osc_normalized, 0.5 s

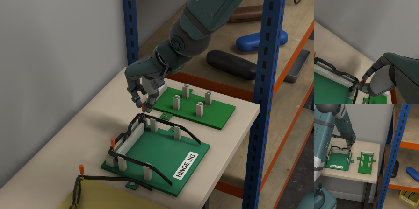R 587 91 77, 0 0 -100, 99 14 0, 3, tips 16 34 124, 16 60 126, 7 45 70. Camera -121 633 775, 61 -50 -62, -65 -76 -3

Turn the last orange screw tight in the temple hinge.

[-0.006, -0.001, 0.060, 0.000, 0.000, 0.000, 0.56, 0.001, -0.074, 0.001, 0.000, 0.076, -0.006, 0.000, -0.001, 0.006]
